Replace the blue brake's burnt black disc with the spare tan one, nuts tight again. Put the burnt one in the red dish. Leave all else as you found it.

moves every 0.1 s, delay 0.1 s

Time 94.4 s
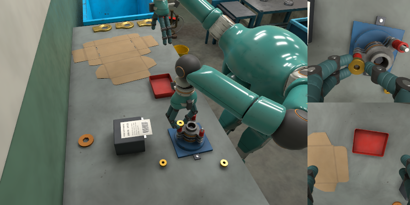C544 R501611473499600499539500408126t500425646i512574647m488574647e519582539 L519649377500600500589500546017t500516645i512483646m488481646e574600329

L500499500501441500500t500483492i500515494m500514495
L500500500500440501500t500481491i500517493m500516494
L501500500500440501500t500480491i500518493
L501499499500441500500m500516494e503490502
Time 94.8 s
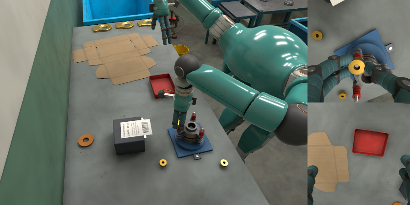C544 R501611473499600499539500408126t500425646i512574647m488574647e519581539 L518649378500600500519500598017t500516644i512483646m488482646e575596330

L501499499501441500500i500517493
L501500500500441500500
L502500500500441500500e502491503
L502500500500441500500
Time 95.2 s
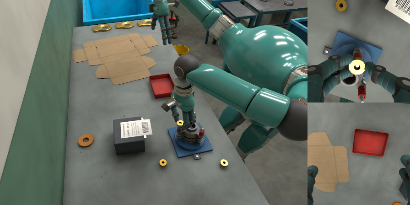C544 R501611473500600499539500408126t500425646i512574647m488574647e519582539 L517649377500600500435500576016t500516645i512483646m488483646e575593331

L502499500500441501500
L502499500500441501500e504490502
L502500500501441500500
L502500500501441500500
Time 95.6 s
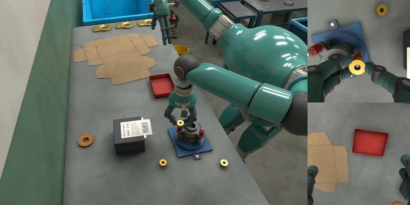C544 R501611473499600499539500408126t500425646i512574647m488574647e519582539 L517649377500600499400500497016t500517645i512484646m488483646e577589332

L502499500500441500500e504490503
L503499500500441501500
L503500501500441501500
L502500501501441500500t500484493i500512496m500511496e503490504
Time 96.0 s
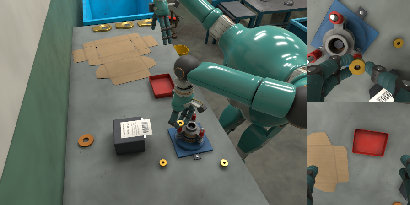C544 R501611473500600499539500408126t500425646i512574647m488574647e519582539 L518649376500600500440500420016t500517645i512484646m488483646e578585333

L502499501501441500500t500494498i500504499m500504499
L502499501500449500500t500501500i500499500m500499500
L501500501500491500500t500502500i500498500m500498500
L500500500500535500500t500503500i500497500m500497500e499504498
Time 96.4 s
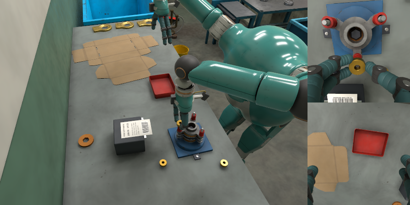C544 R501611473499600499539500408126t500425646i512574647m488574647e519582539 L518649377500600500521500402018t500518645i512483646m488482646e579581335

L500500500500555500500t500504500i500496500m500496500
L499500500500559499500t500506500i500495500m500494500
L499500500499559499500t500506500i500495500m500497500
L499500501500559500500t500503500e497507498
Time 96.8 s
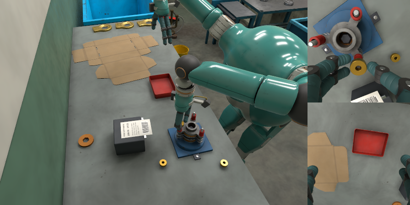C544 R501611473499600499539500408126t500425646i512574647m488574647e519582539 L518649377500600500454500411027t500523645i512479646m488478646e578585333

L499500501500559500500
L499500501500559499500
L500501501500559499500
L500500501500559500500
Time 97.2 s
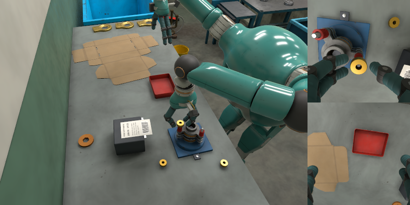C544 R501611473499600499539500408126t500425646i512574647m488574647e519582539 L518648377500600500402500481033t500526645i512476646m488476646e577589332

L501500501499559500500e498505499
L501500501499559500500
L500500501500559499500
L501500501500559499500
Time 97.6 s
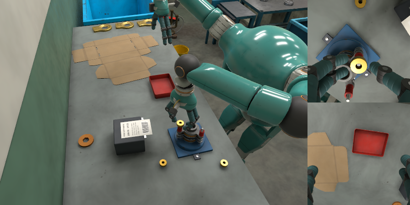C544 R501611473499600499539500408126t500425646i512574647m488574647e519582539 L518649377500600500424500565033t500526645i512476646m488476646e576592331

L501500501500559499500e499506498
L501500500500559500500
L501500500500559500500
L501500499499559499500
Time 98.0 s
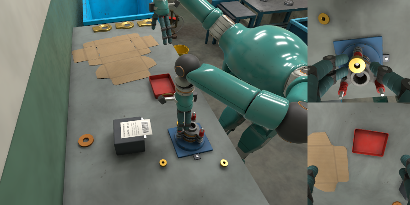C544 R501611473499600499539500408126t500425646i512574647m488574647e519581539 L518648378500600500503500600033t500526645i512476646m488476646e575596330

L500500499499559499500e498504500
L500500500500559499500
L501500500500559499500
L501500499500559499500t500496500i500504500m500503500
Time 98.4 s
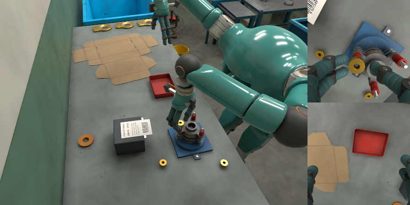C544 R501611473499600499539500408126t500425646i512574647m488574647e519582539 L519648377500600500580500560033t500526645i512476646m488476646e574599329

L500500499500559500500t500495500m500509500e500506498
L500500499500555500500t500495500i500504500m500504500
L500500499500534500500t500495500i500504500m500501500
L500500500500512499500t500495500i500504500m500498500
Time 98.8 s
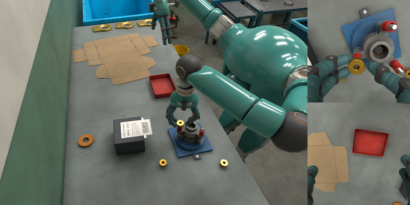C544 R501611473499600499539500408126t500425646i512574647m488574647e519582539 L519648377500600500597500477025t500522645i512479646m488480647e574602328

L500500501i500504500
Lt500498499i500502499m500503499
L500500500500496500500t500493497i500506498m500508498
L500500500500475501500t500491496i500507498m500509498
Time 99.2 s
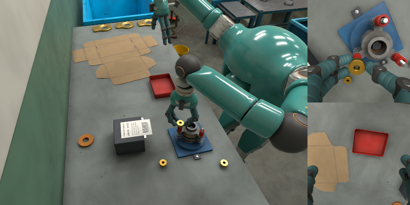C544 R501611473499600499539500408126t500425646i512574647m488574647e519582539 L519649377501600500594500467021t500518646i512481647m488479646e574602329

L500500501500452501500t500489495i500508497m500510497e503493500
L501500501500443501500t500487495i500509497m500511497
L500500500500441501500t500487494i500510496m500512496
L500500500501441500500t500486494i500511496m500513496e502493501
